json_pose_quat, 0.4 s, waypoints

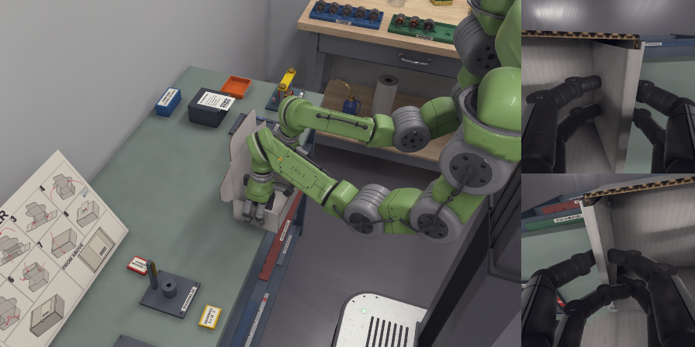R 522 -111 920, 19 -15 -97, 19 98 -11, 3, tips 18 -14 146, 18 6 144, -18 17 148, -18 17 129. L 521 65 886, 1 5 -100, 6 100 5, 20, tips 19 22 144, 18 -14 143, -18 -15 143, -18 21 144. Base. Camera 252 900 1921, 22 -68 -70, -95 -33 2
{"right": {"position": [0.522, -0.111, 0.920], "rotation": [0.104, 0.087, 0.988, -0.067], "gripper": 0.003, "thumb": [0.018, -0.014, 0.146], "index": [0.018, 0.006, 0.144], "middle": [-0.018, 0.017, 0.148], "ring": [-0.018, 0.017, 0.129]}, "left": {"position": [0.521, 0.065, 0.886], "rotation": [0.003, 0.030, 0.999, 0.026], "gripper": 0.020, "thumb": [0.019, 0.022, 0.144], "index": [0.018, -0.014, 0.143], "middle": [-0.018, -0.015, 0.143], "ring": [-0.018, 0.021, 0.144]}, "base": [0.000, 0.000, 0.000]}

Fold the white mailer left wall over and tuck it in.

{"right": {"position": [0.519, -0.112, 0.905], "rotation": [0.095, 0.089, 0.989, -0.068], "gripper": 0.000, "thumb": [0.019, 0.007, 0.136], "index": [0.018, -0.020, 0.128], "middle": [-0.018, -0.020, 0.128], "ring": [-0.018, 0.020, 0.133]}, "left": {"position": [0.522, 0.072, 0.879], "rotation": [0.001, 0.029, 0.999, 0.027], "gripper": 0.004, "thumb": [0.019, 0.008, 0.141], "index": [0.018, 0.001, 0.138], "middle": [-0.018, 0.001, 0.137], "ring": [-0.018, 0.001, 0.137]}}
